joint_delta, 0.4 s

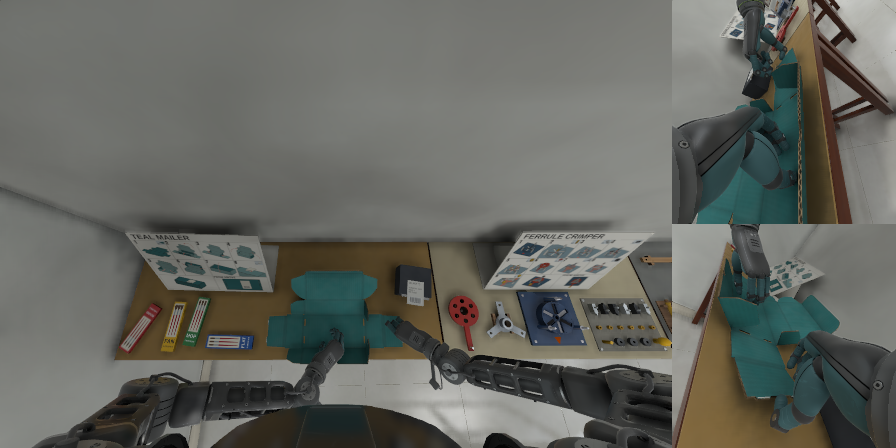R joints 10 62 -98 98 -102 -32 127, 159 -225 787, 25 14 -96, 51 82 25, 27, tips 15 17 107, 16 75 107, 6 43 74, -10 40 66. L joints -1 31 -95 95 -57 -54 57, 115 20 778, 39 17 -91, -50 87 -5, 32, tips 13 -22 124, 21 -69 125, 4 -70 125, -12 -70 122. Torso joints 557. Base. Head 0 69. Camera 216 -2 1695, 36 0 -93, 0 -100 0

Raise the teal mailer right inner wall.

R536511462520387466638493t507506496i500500500m500500500r500500500 L502493501473496514517506t510499501i503488503m500500500r500499500 T498 B500500500
